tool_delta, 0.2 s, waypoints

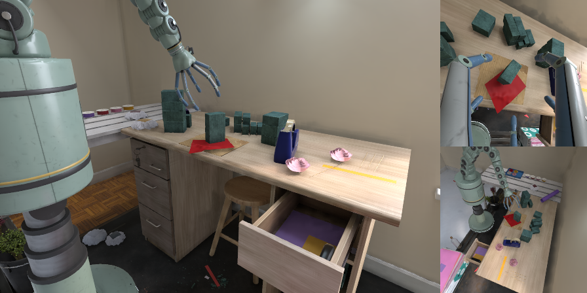R -68 147 1012, 45 85 27, 28 15 -95, 155, tips 0 -84 192, 80 -26 192, 49 67 191, -49 68 192, -79 -26 191. Camera 523, 0 34 94, 100 0 0

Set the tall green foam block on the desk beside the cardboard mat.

R503496509499493496487t500509500i493502500m495493500r505493500l509503500
